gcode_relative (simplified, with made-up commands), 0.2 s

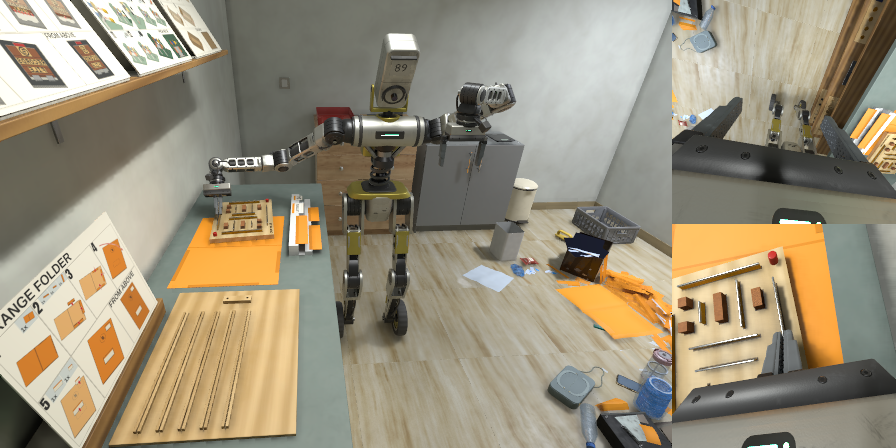R 135 -719 895, 61 7 -79, 12 -99 0, 3. L 464 155 1226, 0 0 -100, 0 -100 0, 110. Base. Camera 1553 -327 1603, -88 7 -48, 7 100 2

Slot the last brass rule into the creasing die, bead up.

T1 G91 G1 X1.0 Y-1.7 Z-0.5 A0.0 B0.0 C0.0 S0.0
